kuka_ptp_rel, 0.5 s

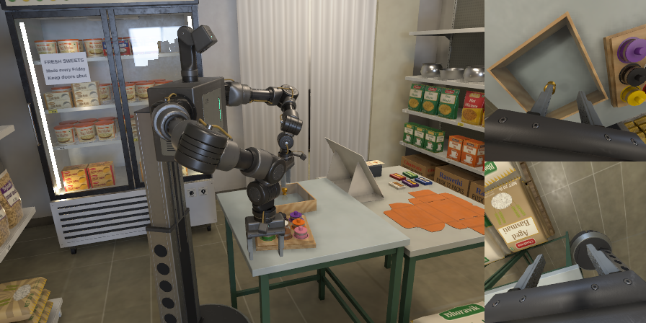R joints 92 58 -119 119 -65 -12 37, 401 -381 177, 0 0 -100, -93 -37 0, 80. L joints 81 46 -115 124 -67 -22 -30, 370 297 136, 0 0 -100, -26 -96 0, 46. Torso joints 925. Camera 595 -1304 786, -25 92 -31, 97 25 -5

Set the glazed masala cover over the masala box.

R: PTP_REL {A1 -0.08, A2 0.00, A3 -0.01, A4 -0.35, A5 0.12, A6 0.15, A7 -0.33}
L: PTP_REL {A1 -2.97, A2 12.69, A3 -0.83, A4 -1.18, A5 4.76, A6 -1.76, A7 -15.26}
